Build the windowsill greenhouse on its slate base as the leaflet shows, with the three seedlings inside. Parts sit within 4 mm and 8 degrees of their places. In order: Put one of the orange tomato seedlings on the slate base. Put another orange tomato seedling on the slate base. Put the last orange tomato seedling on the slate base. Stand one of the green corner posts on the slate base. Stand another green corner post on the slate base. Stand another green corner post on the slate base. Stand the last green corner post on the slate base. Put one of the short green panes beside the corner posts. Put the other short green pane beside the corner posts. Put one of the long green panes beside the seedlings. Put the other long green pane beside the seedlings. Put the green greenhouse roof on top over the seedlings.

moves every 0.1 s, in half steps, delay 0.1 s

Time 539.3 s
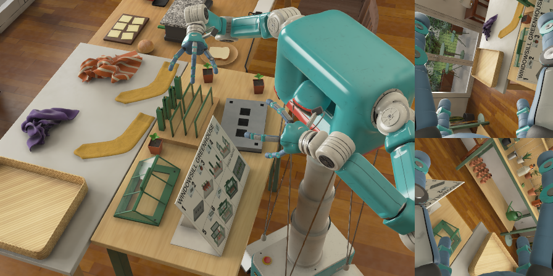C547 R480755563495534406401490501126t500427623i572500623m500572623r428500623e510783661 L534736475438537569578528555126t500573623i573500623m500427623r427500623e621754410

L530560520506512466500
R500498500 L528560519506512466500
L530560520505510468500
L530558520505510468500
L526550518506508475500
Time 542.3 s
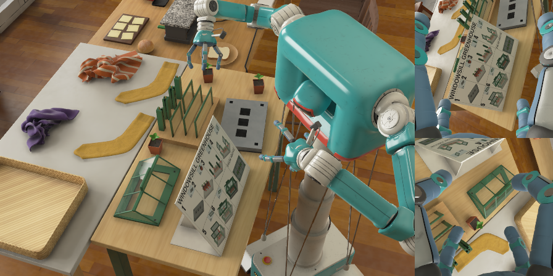C547 R488789610495573432400492498078t500451624i542500623m500542623r458500623e545782681 L546762484469551580589486543126t500573623i573500623m500427623r427500623e623761412

R531562575531502500500t500498499i512500501m500512501r488500501
R535562573533502499500
R537560570533502499500t500499500
R539562571532500498500
R542562570532500498500
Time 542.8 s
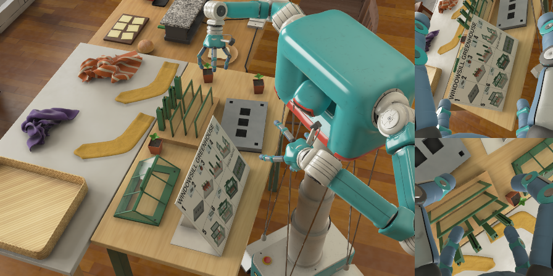C547 R498807631495590458400494497078t500454623i545500623m500545623r455500623e562778685 L546762484469551580589486543126t500573623i573500623m500427623r427500623e623761412

R546564568532502498500
R548564564531502500500
R550564563531502500500
R552562560532502498500
R556562558530502497500
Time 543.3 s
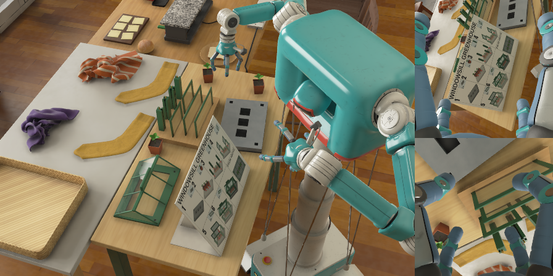C547 R511825651496599486400496497080t500453623i546500623m500546623r454500623e580775684 L546762484469551580589486543126t500573623i573500623m500427623r427500623e623761412

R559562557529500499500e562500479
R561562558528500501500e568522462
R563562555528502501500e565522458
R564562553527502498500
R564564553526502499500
